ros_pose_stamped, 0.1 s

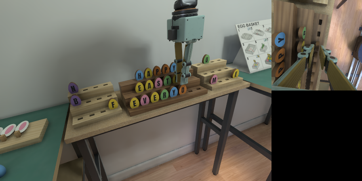R 848 -116 901, 0 0 -100, -100 0 0, 20. Base. Camera 370 234 1144, 86 -24 -44, -32 -94 -11
pose: {position: {x: 0.8477, y: -0.1165, z: 0.9009}, orientation: {x: -0.707, y: 0.707, z: 0.000, w: 0.001}}
gripper: {position: 0.0198}
base: {forward: 0.0000, left: 0.0000, turn_left: 0.000}

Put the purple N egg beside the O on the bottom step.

pose: {position: {x: 0.8555, y: -0.0887, z: 0.9303}, orientation: {x: -0.707, y: 0.707, z: 0.001, w: -0.001}}
base: {forward: 0.0000, left: 0.0001, turn_left: 0.000}
